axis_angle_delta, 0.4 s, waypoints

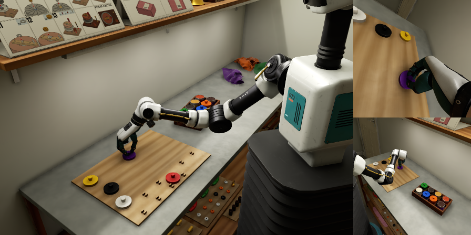R 572 -400 37, 0 0 -100, 98 21 0, 9, tips 16 33 124, 24 58 125, 6 56 125, -10 40 63, -21 39 57. Base. Camera 571 648 792, -18 -85 -50, -98 21 -1

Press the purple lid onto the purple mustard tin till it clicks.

position: -1.1 -2.2 7.1; rotation: 0.00 -0.02 -1.00 2.1; gripper: 0.0; thumb: 0.2 1.8 -0.7; index: -0.2 -1.1 -0.4; middle: 0.0 -1.0 -0.5; ring: 0.0 0.0 -0.3; little: 0.0 0.0 -0.3
base: 0.0 0.0 0.0
